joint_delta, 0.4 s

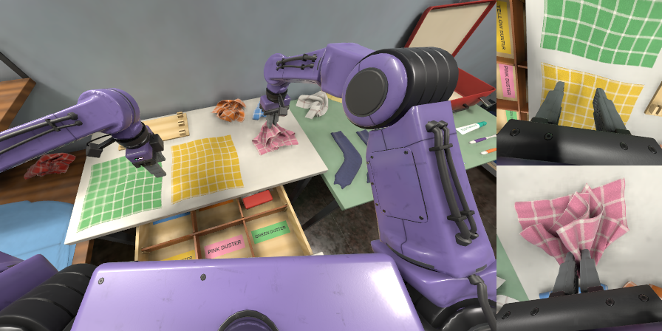R joints 128 -8 13 66 14 -73 20, 608 -110 175, 0 0 -100, -30 95 0, 10. L joints 128 71 62 128 -41 -109 14, 392 260 222, 0 0 -100, 97 26 0, 46. Torso joints 692. Base. Camera 119 -2 651, 53 -2 -85, -3 -100 0

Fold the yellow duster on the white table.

R477497497471500493501522 B500500500
